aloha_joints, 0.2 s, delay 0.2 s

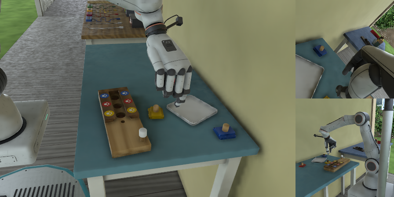R joints -3 13 98 -63 76 69, 639 -100 109, -1 -3 -100, 34 -94 3, 20, tips 21 37 176, 22 95 178, 9 62 105, -14 57 94, -30 55 84. Torso joints 373. Base. Camera 445 -684 489, 16 83 -54, 98 -18 3
[-0.050, 0.232, 1.705, -1.100, 1.321, 1.202, 0.15, 0.021, 0.037, 0.176, 0.022, 0.095, 0.178, 0.009, 0.062, 0.105, -0.014, 0.057, 0.094, -0.030, 0.055, 0.084, 0.373, 0.000, 0.000, 0.000]

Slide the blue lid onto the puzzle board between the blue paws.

[0.035, 0.441, 1.455, -1.044, 1.201, 1.072, 0.15, 0.021, 0.037, 0.176, 0.022, 0.094, 0.178, 0.009, 0.062, 0.105, -0.014, 0.057, 0.093, -0.030, 0.055, 0.084, 0.373, 0.000, 0.000, 0.000]
